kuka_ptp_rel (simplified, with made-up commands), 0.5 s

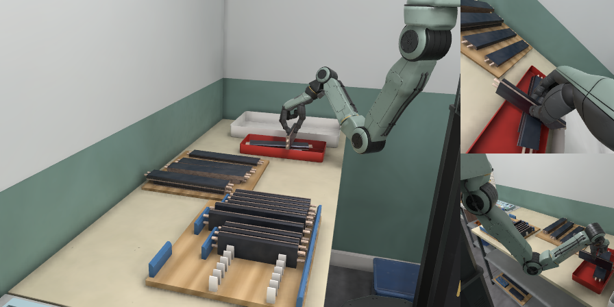R joints 57 22 107 29 -102 -39, 467 -388 936, 1 0 -100, 100 -8 1, 10, tips 20 41 148, 30 71 150, 8 70 149, -13 49 71. Torso joints 631. Base. Camera 416 1432 1443, 16 -93 -33, -98 -18 2

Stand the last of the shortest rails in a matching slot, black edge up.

PTP_REL {A1 -9.78, A2 -8.77, A3 15.07, A4 -1.23, A5 -4.17, A6 5.57}
GRIP(0.0)
SET_thumb({thumb_x -0.1, thumb_y -2.1, thumb_z 1.5})
SET_index({index_x 0.4, index_y 1.4, index_z 1.0})
SET_middle({middle_x 0.5, middle_y 0.9, middle_z 1.2})
SET_ring({ring_x -0.1, ring_y 2.1, ring_z -3.2})
